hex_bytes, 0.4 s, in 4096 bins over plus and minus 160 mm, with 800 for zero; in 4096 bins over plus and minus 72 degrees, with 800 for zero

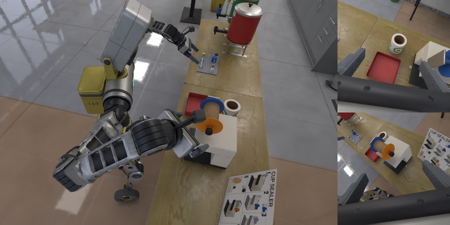R 90 473 324, 52 66 54, 60 17 -79, 110. L 199 674 989, 77 64 -5, -6 0 -100, 110. Base. Camera 1134, 4 77 64, 100 -5 0

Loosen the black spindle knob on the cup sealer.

8008008008008008000008008008008008008000008FF7ED6A6
